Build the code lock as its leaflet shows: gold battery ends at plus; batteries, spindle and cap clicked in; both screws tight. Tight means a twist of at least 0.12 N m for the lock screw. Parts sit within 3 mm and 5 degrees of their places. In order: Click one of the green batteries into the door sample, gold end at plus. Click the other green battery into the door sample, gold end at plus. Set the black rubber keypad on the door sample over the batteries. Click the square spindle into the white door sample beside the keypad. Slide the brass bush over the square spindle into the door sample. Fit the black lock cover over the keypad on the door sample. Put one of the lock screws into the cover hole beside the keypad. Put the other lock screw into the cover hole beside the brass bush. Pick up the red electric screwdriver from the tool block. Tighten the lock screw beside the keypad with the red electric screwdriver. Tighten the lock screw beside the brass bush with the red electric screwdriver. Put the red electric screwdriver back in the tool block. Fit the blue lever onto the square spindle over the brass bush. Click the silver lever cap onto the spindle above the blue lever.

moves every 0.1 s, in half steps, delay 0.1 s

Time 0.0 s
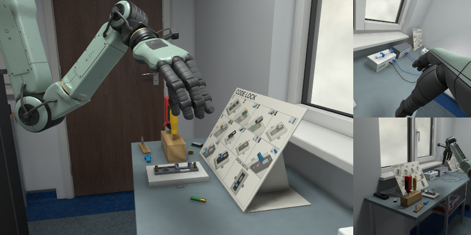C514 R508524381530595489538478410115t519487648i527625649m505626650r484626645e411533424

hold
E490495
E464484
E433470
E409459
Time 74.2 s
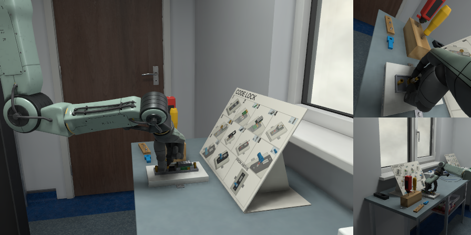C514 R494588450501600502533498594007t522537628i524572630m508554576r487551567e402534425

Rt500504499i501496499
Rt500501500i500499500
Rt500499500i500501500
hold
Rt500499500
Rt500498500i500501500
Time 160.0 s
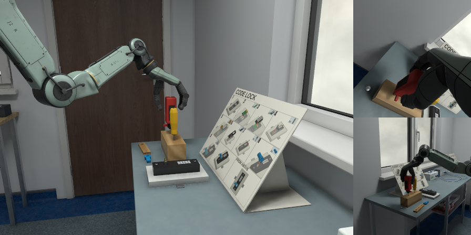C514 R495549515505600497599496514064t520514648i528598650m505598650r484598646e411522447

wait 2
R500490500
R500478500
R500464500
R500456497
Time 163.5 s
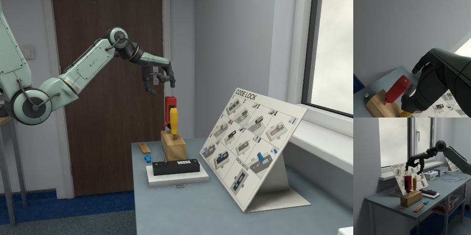C514 R488530509526594520580467551040t520517641i520600648m508553590r487548580e399530429

R482518491503452472500t501507491i502491484
R482522491499454474500t500507497i502491490
R482524494496456475500t500503499i500500501
R482526494494458478500t501509498i501494499m500500498r500500498
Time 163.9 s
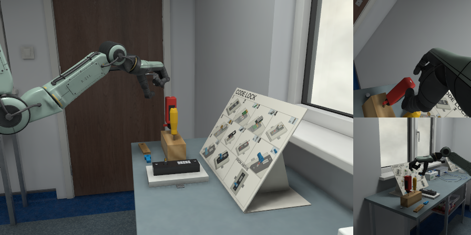C514 R484533507536588532548453574024t522527629i522588631m508553590r487548580e390533418

R482528494489458477500t500497500i500498499m499500500r500501500
R482530494488456476500t500499500i500499496m500500501r500500501
R480536493485452477500t500498501i500499499m500500501r500500501
R480538493482450474500t500505499i501492498m500500499r500500499
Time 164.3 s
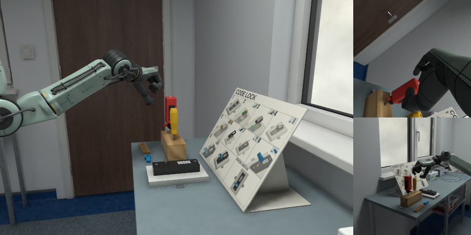C514 R480540506540583538513454588023t522527628i522586630m508553590r487548580e388534415

R482540494481450476500t501512496i502485495m500499496r500500496
R483544493478450476500t500501500i500499500m500499500r500500501
R483546490477450478500t500496501i499506502m500500501r500500502
R483548490477450481500
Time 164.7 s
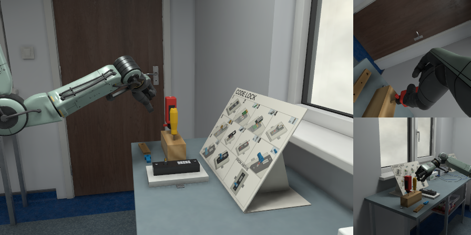C514 R476549505542581540471470591012t522534627i524578628m508552588r487548579e392533416

R486548489477448481500m500501501
R488550489479448482500
R490554487479446485500
R492556484480446487500
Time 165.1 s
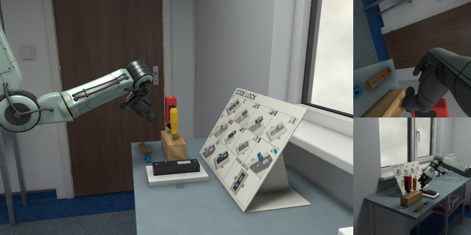C514 R473560503537582543434491575021t522528628i522584630m508553590r487549580e398532419

R496558482484444491500
R498558479488444493500
R505556476492446497500
R509550474498452503500
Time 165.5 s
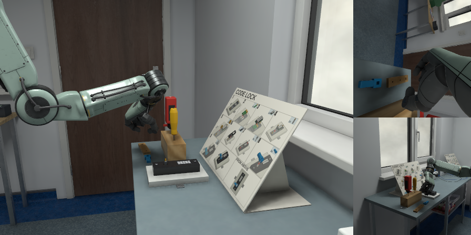C514 R471573498524584548409503541021t522528628i522584630m508553590r487549580e409529424

R512540477501462506500
R511530481502470507500
R507520488502480504500
R503510492500490503500
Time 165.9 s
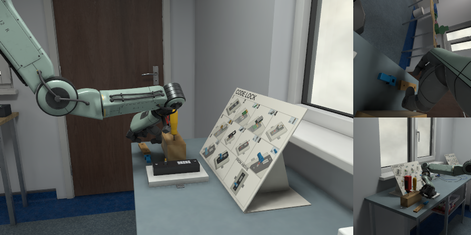C514 R473581494507584554401498515021t522528628i522584630m508553590r487549580e421524428

R501504496499496502500
R500500500500498500500
hold
R500500500
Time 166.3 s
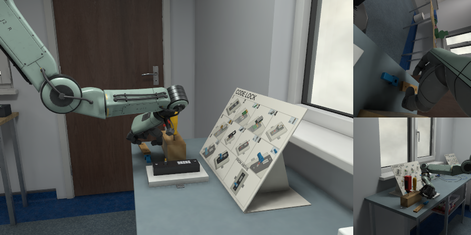C514 R473582493504584555401497511021t522528628i522584630m508553590r487549580e423522429

R500502500
R501508498
R502518497
R502534494
R502544494498502499500
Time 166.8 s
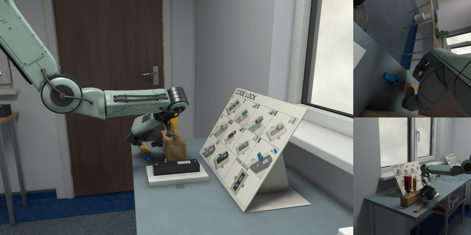C514 R473584493504584555401497511021t522528628i522584630m508553590r487549580e424522429

R502544494
R501538496
R500526497
R500516500
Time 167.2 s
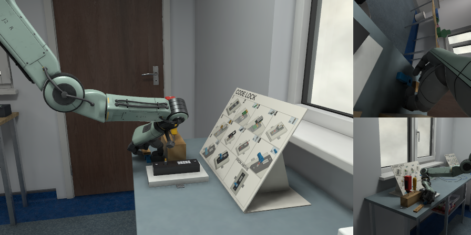C514 R473593492505584554401498512021t522528628i522584630m508553590r487549580e425521429

hold
R500502500
Rt500500501
hold
Rt500501501i500498500
Rt500504500i500495500
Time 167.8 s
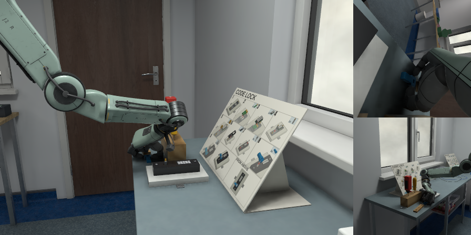C514 R473595492505584554401498512021t522529628i522584630m508553590r487549580e426521429

hold
Rt501504500i501495500
Ri500495500
hold
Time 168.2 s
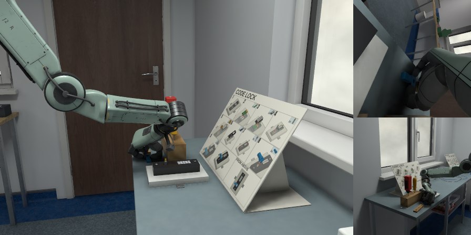C514 R473595492505584554401498512014t522533628i523579630m508553590r487549580e426521429

Rt500502500i500496500
Rt500503500i500495500
Rt500499500i500499500
Rt500502499i500497499m500500498r500500498
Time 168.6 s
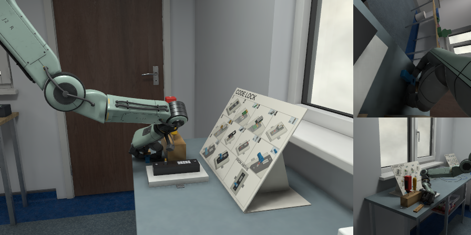C514 R473595492505584554401498512011t522535629i523576630m508553590r487549580e426521429

Rt501505497i501494497m500500496r500500496
Rt501507497i501493497
Rm500500496r500500496
Rt500507499i501491497m500500496r500500497
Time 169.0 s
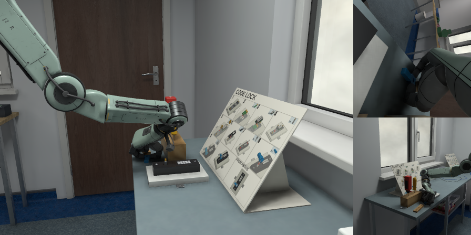C514 R473595492505584554401498512009t523536627i524576630m508553586r487549576e426521429

Rt500506499m500500496r500500497
Rm500500496r500500497
Rt500507498m500500496r500501497
R500500500
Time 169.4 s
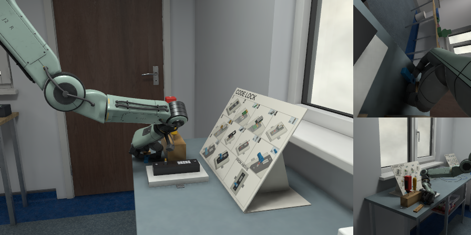C514 R473595492505584554401498512009t523537627i524576630m508553581r487549572e426521429

R500492500i502491496m500500497r500501497
R501482498500502500500
R502478494498512503500t499503499i501493497m500501497r500501497
R501478488495526506500t499501500i500495498
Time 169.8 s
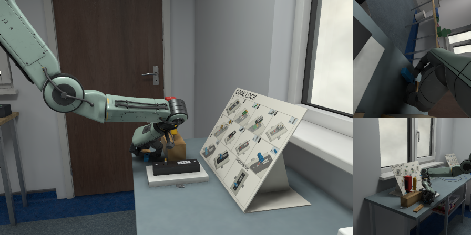C514 R473593492506584553401498514008t523537628i524575631m508553577r487550569e425521429

R503478482493538510500m500501499r499502499
R504480478492548511500t500501500
R505482476492554514500t500503499i501494497
R507482473493556512500t500504499i501493497
